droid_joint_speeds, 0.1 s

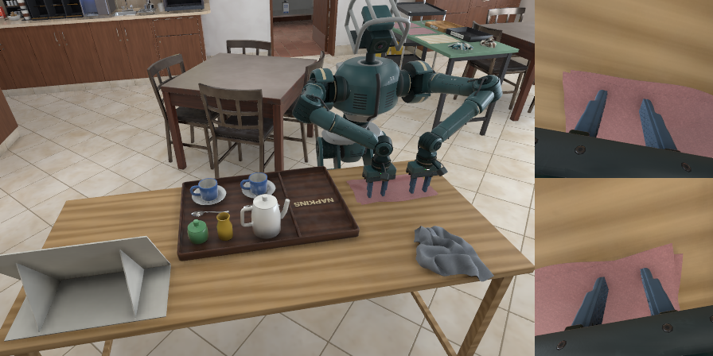R joints 101 24 -117 100 -83 65 -109, 442 -82 25, 0 1 -100, 1 -100 -1, 43. L joints 104 23 -122 100 -81 62 71, 442 89 23, 0 -1 -100, 1 -100 1, 43. Torso joints 353. Base. Camera 1500 -610 863, -83 9 -56, 13 99 -4

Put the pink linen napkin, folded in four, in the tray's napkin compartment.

[0.11, 0.13, 0.03, 0.38, -0.07, -0.04, 0.25, 0.61, 0.05, -0.02, 0.06, -0.05, 0.08, 0.08, -0.04, 0.61, 0.000, 0.000, 0.000, 0.00]
